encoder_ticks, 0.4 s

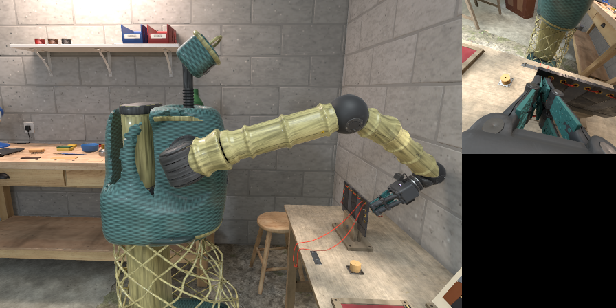R joints 112 5 30 62 -12 -106 25, 767 -66 892, -79 1 -61, 1 100 1, 3. Torso joints 545. Base. Camera 260 -1123 1326, -4 98 -22, 100 4 0
3321,2105,2391,2754,1912,840,2331,3,545,0,0,2048

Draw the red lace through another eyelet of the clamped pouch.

3320,2105,2391,2753,1911,839,2331,15,545,0,0,2048
